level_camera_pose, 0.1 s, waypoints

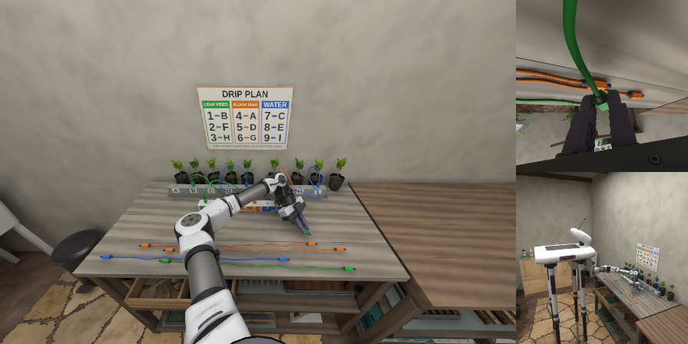R 188 585 444, 50 71 -50, 70 0 71, 14. Base. Head 0 34. Camera 1436, 0 57 83, 100 0 0
R547646361550571450570500571014 B500500500 E500500

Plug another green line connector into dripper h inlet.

R547636362549571449572500570000 E501500
